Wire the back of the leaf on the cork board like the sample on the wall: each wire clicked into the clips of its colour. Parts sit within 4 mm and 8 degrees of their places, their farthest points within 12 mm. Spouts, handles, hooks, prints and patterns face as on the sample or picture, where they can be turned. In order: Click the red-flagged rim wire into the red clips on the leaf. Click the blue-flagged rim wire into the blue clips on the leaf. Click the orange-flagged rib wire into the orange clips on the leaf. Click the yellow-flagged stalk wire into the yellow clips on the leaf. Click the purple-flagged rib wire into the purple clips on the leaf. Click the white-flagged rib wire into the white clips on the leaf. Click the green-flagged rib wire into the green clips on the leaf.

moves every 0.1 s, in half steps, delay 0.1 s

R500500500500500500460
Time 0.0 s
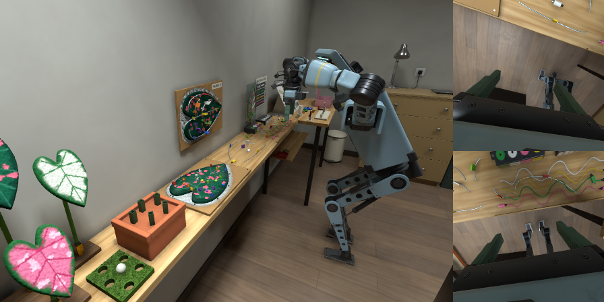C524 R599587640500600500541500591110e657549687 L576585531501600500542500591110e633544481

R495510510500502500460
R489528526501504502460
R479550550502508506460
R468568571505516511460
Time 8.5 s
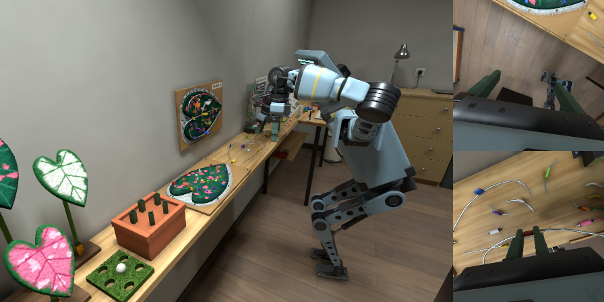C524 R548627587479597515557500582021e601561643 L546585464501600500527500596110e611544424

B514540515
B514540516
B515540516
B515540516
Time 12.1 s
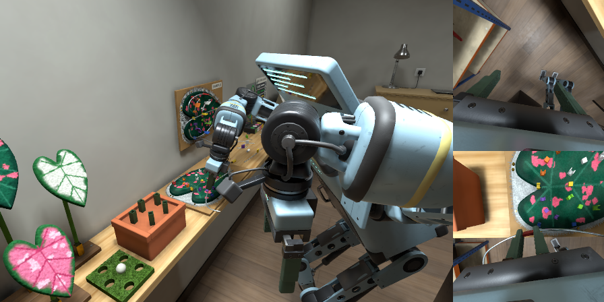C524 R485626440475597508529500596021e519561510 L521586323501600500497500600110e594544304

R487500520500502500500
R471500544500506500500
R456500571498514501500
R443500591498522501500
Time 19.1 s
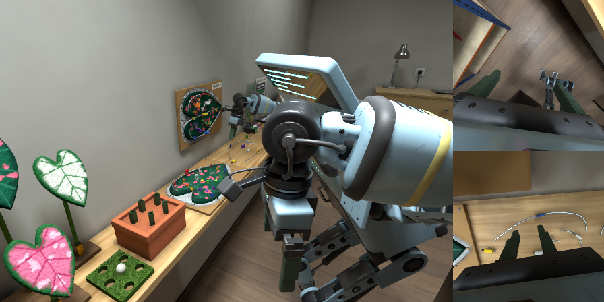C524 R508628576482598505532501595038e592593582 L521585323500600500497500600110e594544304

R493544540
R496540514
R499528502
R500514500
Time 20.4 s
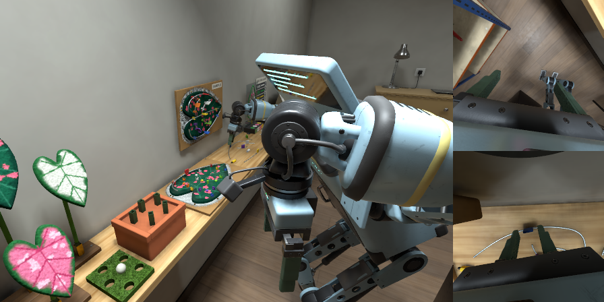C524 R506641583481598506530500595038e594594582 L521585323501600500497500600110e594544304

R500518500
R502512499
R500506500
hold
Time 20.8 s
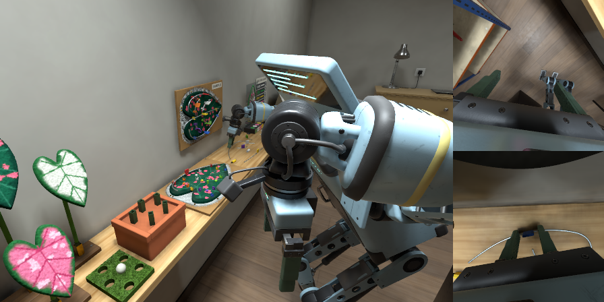C524 R506645583481598506530500595038e594594582 L521585323501600500497500600110e594544304

hold
R500500500500500500462
hold
hold
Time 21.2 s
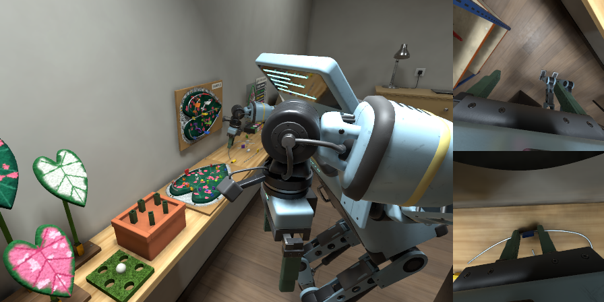C524 R506646583481598506530500595029e594594582 L521585323501600500497500600110e594544304

hold
hold
hold
R500476500
R501452498
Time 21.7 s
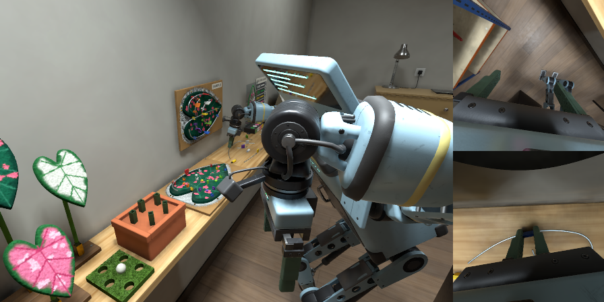C524 R506645583481598506530500595021e594594582 L521585323501600500497500600110e594544304

R502438487500510500500
R504438476500522500500
R506448455500540500500
R510464435499556498500
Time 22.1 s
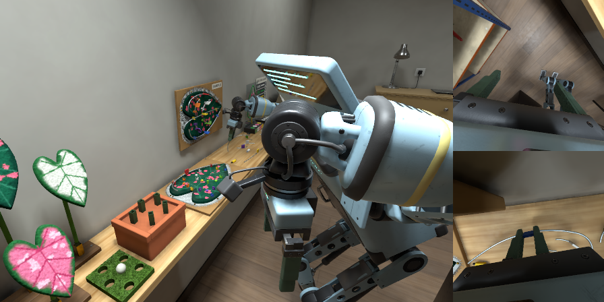C524 R507632579482598508541500591021e593593582 L521585323501600500497500600110e594544304

R513478423499564498500
R512488418500568500500
R511496414500572500500
R508498412498572501500
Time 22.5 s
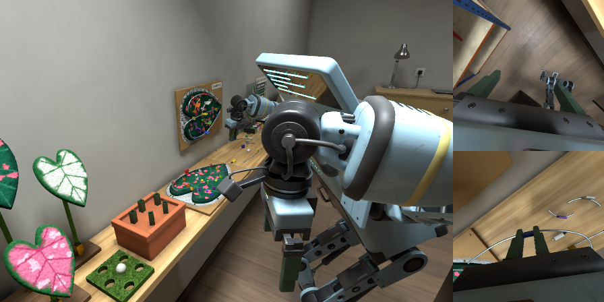C524 R509628562488598517579500561021e587591581 L521585323501600500497500600110e594544304

R508500412498570501500e442472487 Le500498500
R508502410499570498500
R505498409500572500500
R503502410498572501500
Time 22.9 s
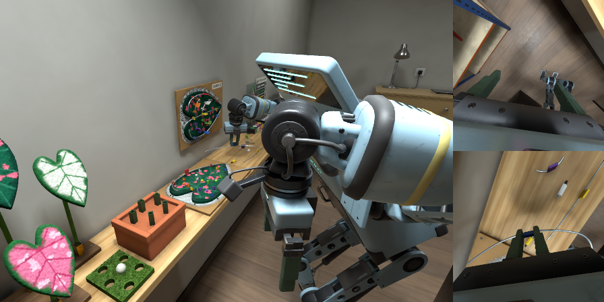C524 R511628543498598521599500512021e575585579 L521585323501600500497500600110e594544304

R499500411498572501500
R497500409498572501500
R494500408500572500500e430470460
R494500408500572500500
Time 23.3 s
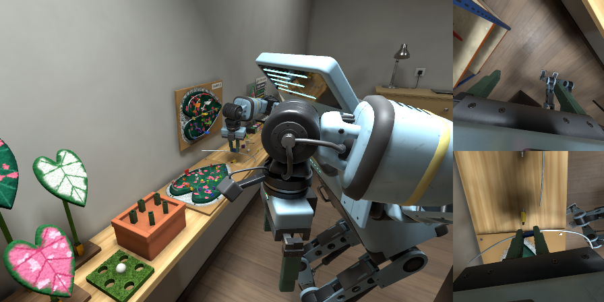C524 R511628525507598519594500465021e559580572 L521585323501600500497500600110e594544304

R493500409500572500500
R489502410498572501500
R485500411499572502500
R482500409501572502500e450478448
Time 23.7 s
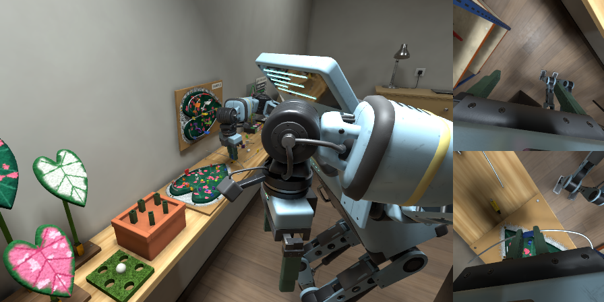C524 R509628503517598512557500418021e544575562 L521585323501600500497500600110e594544304

R480500408500570500500
R476500409498570501500
R473502412498570501500
R471504415500568500500
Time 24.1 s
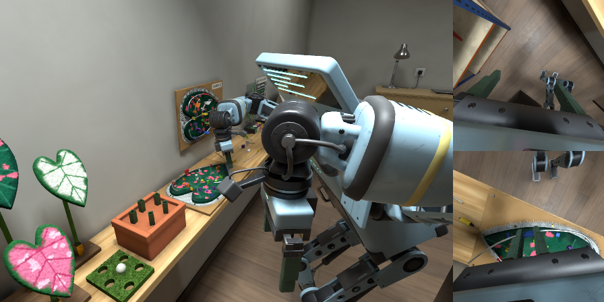C524 R504628483520598502507500400021e533572550 L521585323501600500497500600110e594544304

R472508423501554502500
R476512438501536502500e475494457
R485516463498518501500e484500471
R493518483498506501500e492504488
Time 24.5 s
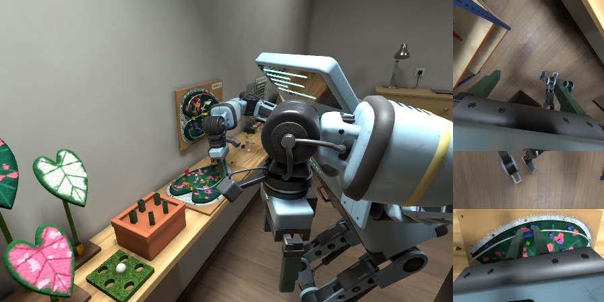C524 R499630467519598495472501404021e526571538 L521585323501600500497500600110e594544304

R497516497
R498510501
R501508502
hold
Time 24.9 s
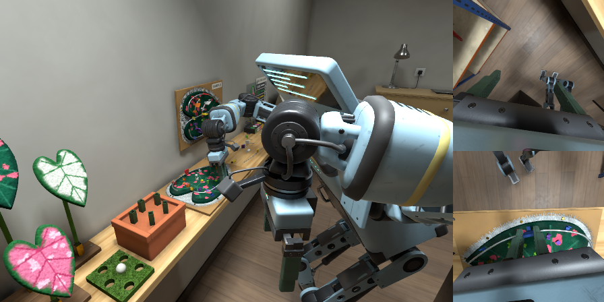C524 R498633466519598494471500404021e525572537 L521585323501600500497500600110e594544304

hold
R500500500
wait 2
R500506500
R500510500501502498500
R502514499
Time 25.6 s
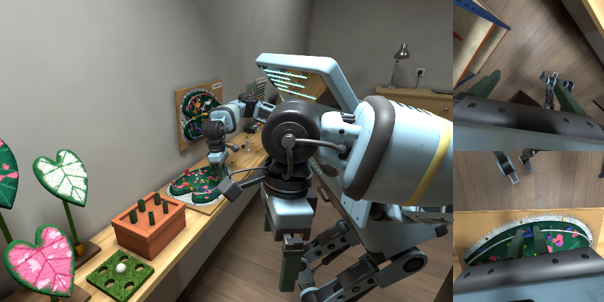C524 R498634466519598495471500404021e525572537 L521585323501600500497500600110e594544304

R502514499
R501514502
R501516502
R500518500
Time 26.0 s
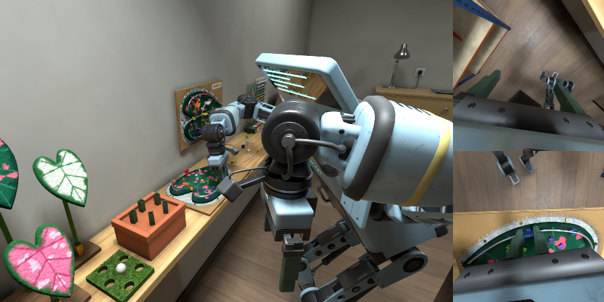C524 R498637466520598495470501404021e524574537 L521585323501600500497500600110e594544304

R500520500
R500526500
R500534500
R500538500
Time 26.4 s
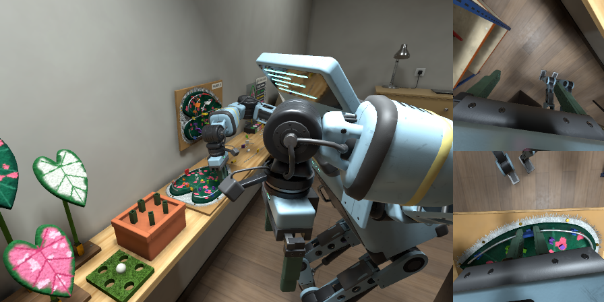C524 R498638466520598495471501404021e524574537 L521585323500600500497500600110e594544304

R498542501
hold
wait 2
R498528501
R498516501
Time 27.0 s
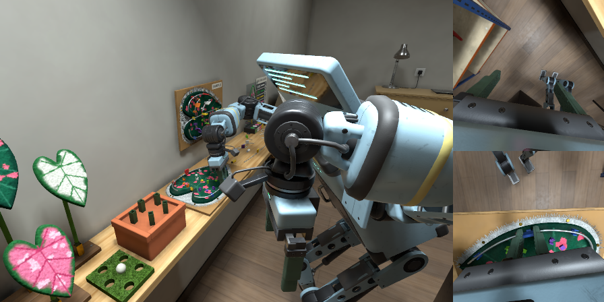C524 R498638466520598494471500404021e524575537 L522585323500600500497500600110e594544304

R498506501
R498498501
R498496501
hold
hold
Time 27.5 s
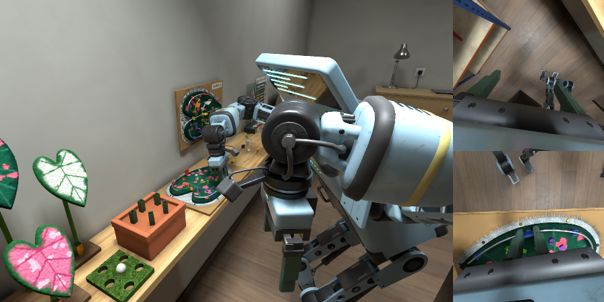C524 R498638466520598494471501404021e524575537 L521585323501600500497500600110e594544304

R498498501500500500510
R498500501
R500500500
R500496500
R500476500
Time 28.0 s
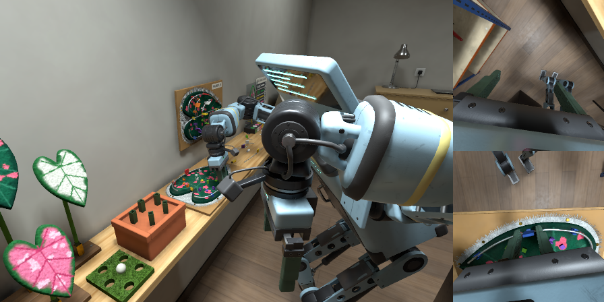C524 R498638466520598494471500404031e524575537 L521585323501600500497500600110e594544304

R504458505500502500491
R512450526500512500500
R523454550501522502500e540474553
R536468581501536502500e563484582
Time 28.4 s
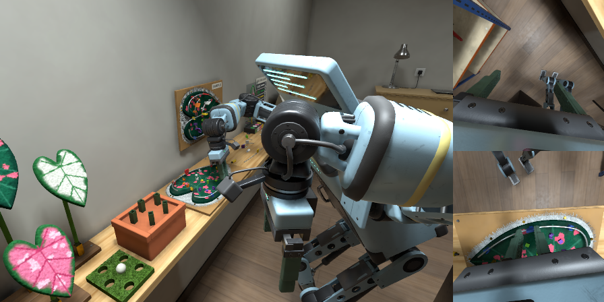C524 R499632468519598494469501405024e526571540 L521585323501600500497500600110e594544304

R547482605501548502500e585498602
R551494614503552503500
R551498614503552503500
R551500614504554501500
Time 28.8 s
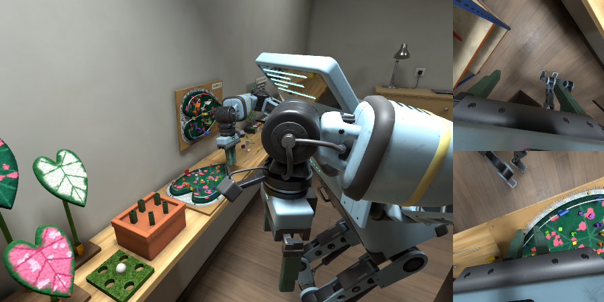C524 R508626490514598489438500421022e544570560 L521585323501600500497500600110e594544304

R551500619504554501500
R551500619504554501500
R551502619504554501500
R551502619506554500500
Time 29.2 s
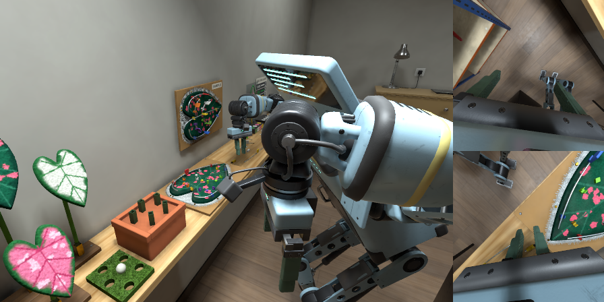C524 R520625515507599487412500453022e570581577 L521585323501600500497500600110e594544304

R551500619506554500500
R551500621506552500500e610548508 Le498500501
R551500621506552498500e609532502
R552500623506554498500e598522493
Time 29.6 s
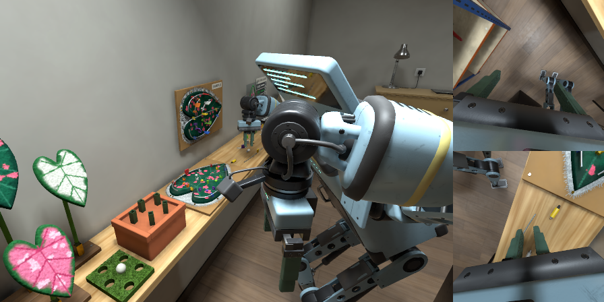C524 R531626541501599489400500492022e595594582 L521585323501600500497500600110e594544304

R552500623506554498500e592508488
R554502622506554498500e587484483 Le501496502
R554500622508554498500e580460481 Le499498502
R553498620507554496500e565444479
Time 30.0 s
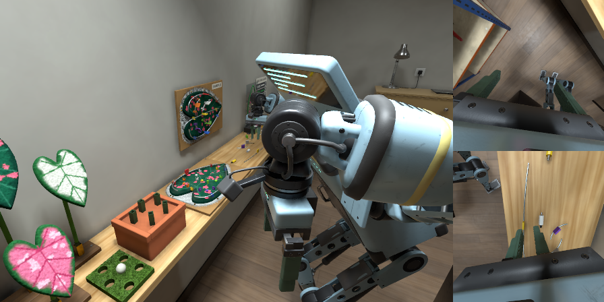C524 R542626567498600492405500532022e617595579 L521585323500600500497500600110e594543304

R551498621505554496500e551454481
R551500621505554496500e539458483
R554500622505554496500
R555504619505554496500
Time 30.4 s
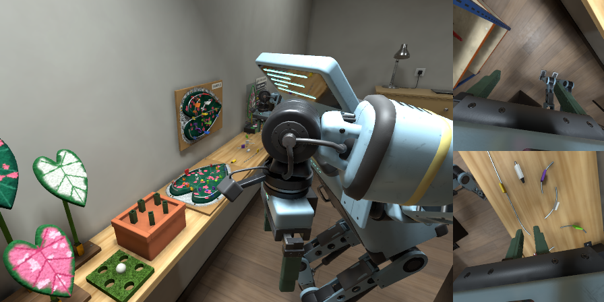C524 R554626593498600497426501568022e628585575 L521585323500600500497500600110e594543304

R551512614503552497500
R543528598503544497500e489500505
R532540574503532497500e491510505
R518544543502518499500e495510504
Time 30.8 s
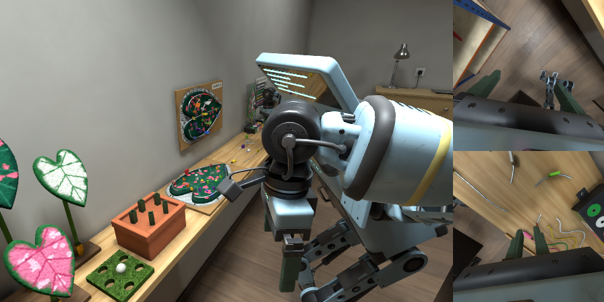C524 R565628617500600499457501590022e629582575 L521585323501600500497500600110e594544304

R507542517502508499500e497508503
R499530504
R498518501
hold
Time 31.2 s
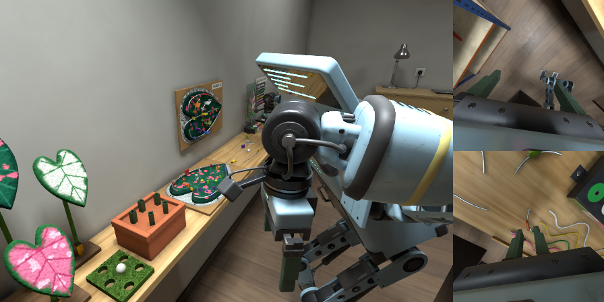C524 R568637623500600500465500594022e628584575 L521585323501600500497500600110e594543304

R500504500
hold
hold
hold
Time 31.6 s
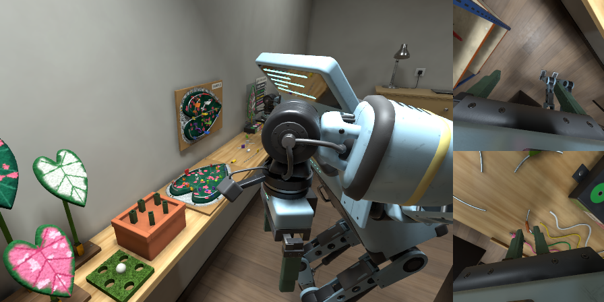C524 R568638623500600501465500594022e628584575 L521585323501600500497500600110e594543304

R499514498500498500500
R499526498
R499530498498498501500
R499528498
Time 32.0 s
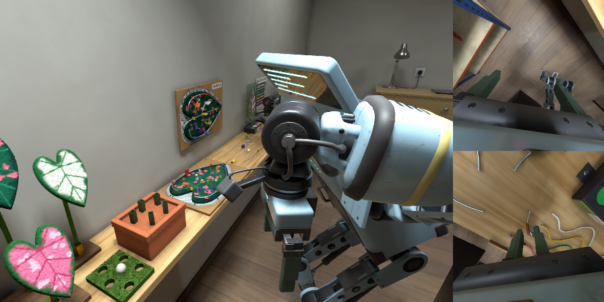C524 R568641623500600500464500593022e628584575 L521585323501600500497500600110e594543304

R500520500
R500512500
R500506500
hold
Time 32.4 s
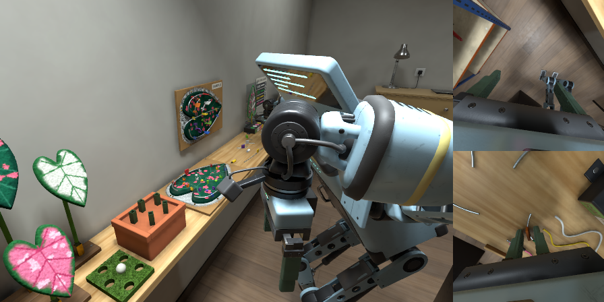C524 R567645623500600500464500593022e628585575 L521585323501600500497500600110e594543304

hold
R500500500500500500478
hold
hold
hold
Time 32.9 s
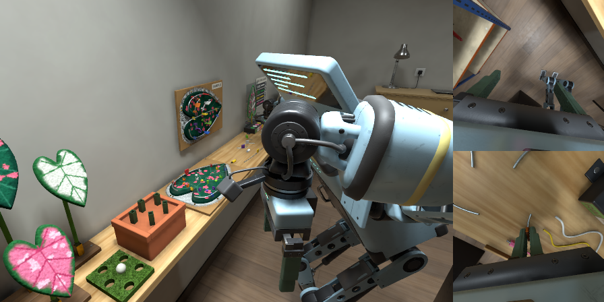C524 R567646623500600500464500593005e628585575 L521585323501600500497500600110e594543304

hold
hold
R500474500e502502499
R499448498502498499500e502496499
R492436488502488499500e498490501
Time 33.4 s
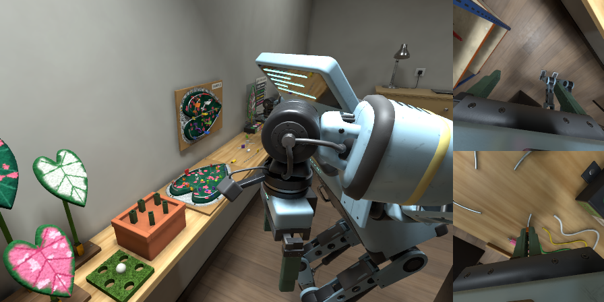C524 R567642623500600500463500593004e628585575 L521585323501600500497500600110e594543304

R482438474500476500500e496490501
R468450453498456501500e494494502
R454464434500438500500e494496502
R448480421500430500500e487502506
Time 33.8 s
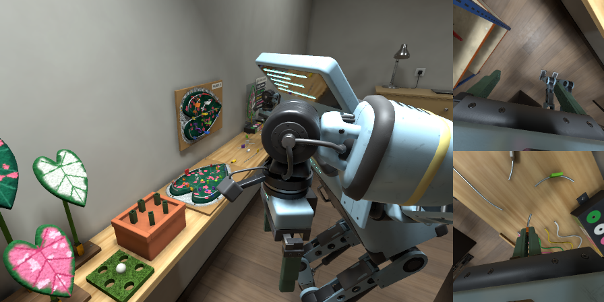C524 R562630615500600500441500581004e628583575 L521585323501600500497500600110e594544304

R447490415499428498500e485504506
R446498413498428501500e481504507
R448500411498426501500e476504509
R449500410500426500500e468506511
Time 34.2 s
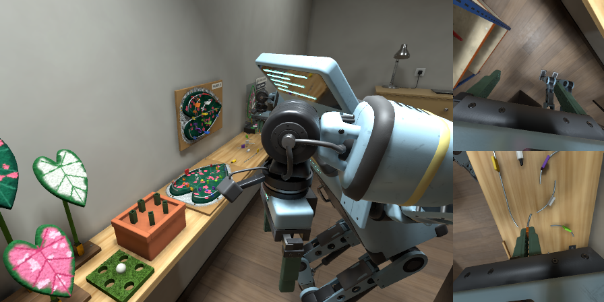C524 R552628599500600500410500544004e625584576 L521585323501600500497500600110e594544305

R449500410500426500500e462508513
R452502412498426501500e454510513
R452502412498428501500
R451500410498428501500
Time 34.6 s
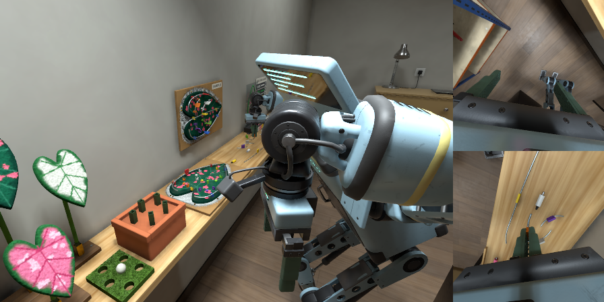C524 R541628579500600501401500488004e617585579 L521585323501600500497500600110e594543305

R453500409500426500500
R453500409500426500500
R451500410500428500500
R449500410498428501500
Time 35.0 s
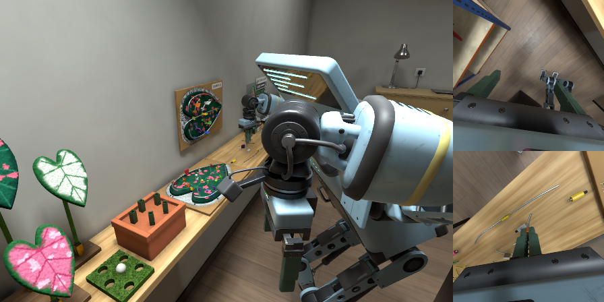C524 R531628559500600501422501437004e603587581 L521585323501600500497500600110e594544305

R449500410498426501500
R449500410500426500500
R450500412500428500500
R448502413500428500500e400508477
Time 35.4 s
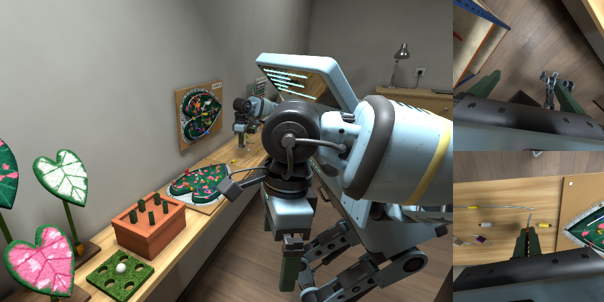C524 R518628537500600501475501403004e582591581 L521585323501600500497500600110e594544305

R446502413500426500500e399506467
R443498417500426500500e399508458
R443502417498428501500
R439500418498428501500
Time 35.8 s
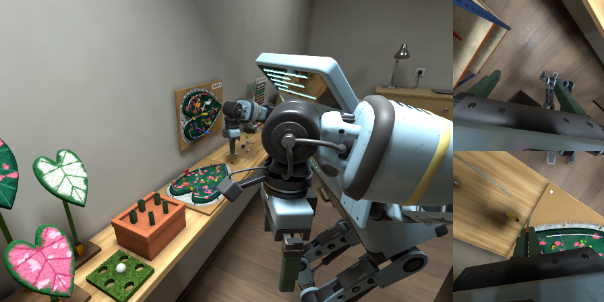C524 R506628518501600501530500405004e560593573 L521585323501600500497500600110e594544305

R440500420500426500500
R436502421500426500500e422490439
R434502423498426501500e430482437
R431498426499426502500e435484433
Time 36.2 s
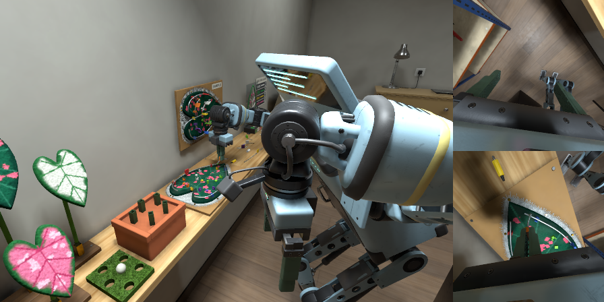C524 R494628503501600501572499430004e540593560 L521585323501600500497500600110e594544305

R429500427499426502500
R426500430501426502500e442482421
R424500432500426500500e450476421
R421500435499426502500e453480416
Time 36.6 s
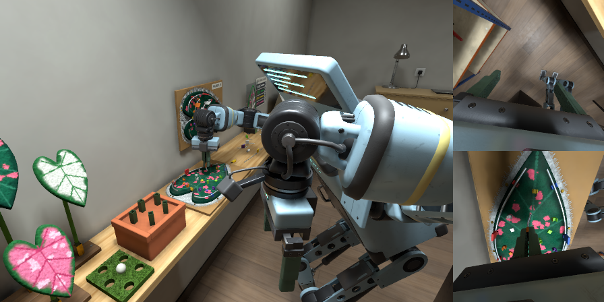C524 R477628484501600501599499487004e526590544 L521585323501600500497500600110e594543305

R420504440499428502500
R424506447499440502500
R434508457501456502500
R455516473501474502500
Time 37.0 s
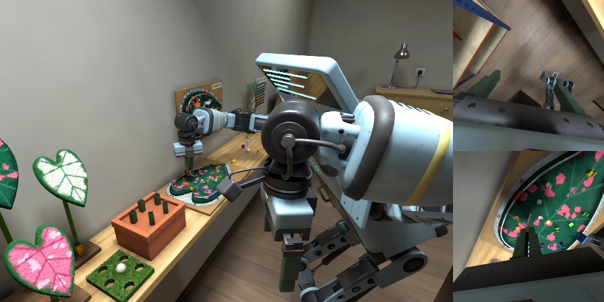C524 R462629473501600500595499531004e517587525 L521585323501600500497500600110e594544305

R478520490
R492518500
R498512501
R500508500
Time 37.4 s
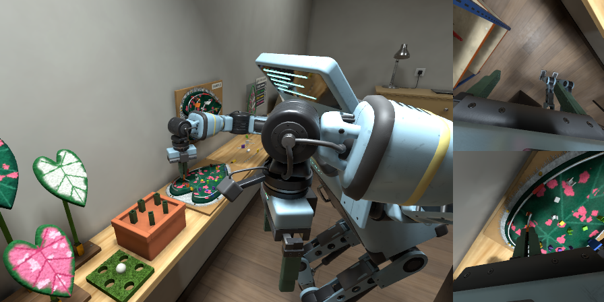C524 R456633469500600500591500542004e515588517 L521585323501600500497500600110e594544305

hold
hold
hold
R500506500
R499512498
